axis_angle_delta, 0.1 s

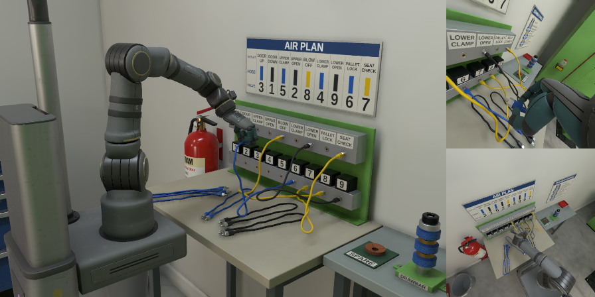R 458 -4 1072, 28 4 -96, 11 -99 0, 2, tips 16 26 91, 16 45 93, 6 38 53. Base. Camera -359 -955 1426, 58 76 -28, 80 -60 0

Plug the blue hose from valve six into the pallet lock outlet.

position: 1.6 -5.5 0.8; rotation: 0.02 -0.61 -0.79 1.9; gripper: 0.0; thumb: 0.3 2.6 -1.8; index: 0.7 -2.5 -2.4; middle: 0.0 0.0 0.0
